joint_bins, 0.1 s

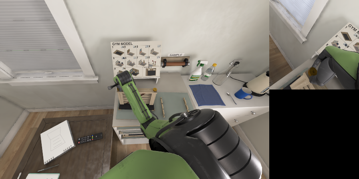R joints 18 5 110 -91 8, 552 -191 231, 1 0 -100, 99 -13 1, 13, tips 11 28 124, 17 65 125, 7 45 75, -10 41 68. Torso joints 893. Base. Head -33 52. Camera 113 -42 791, 52 -34 -79, -55 -84 0

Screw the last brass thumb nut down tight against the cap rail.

128 128 128 128 128 40 128 126 128 128 130 128 128 128 128 128 128 128 128 128 128 128 128 128
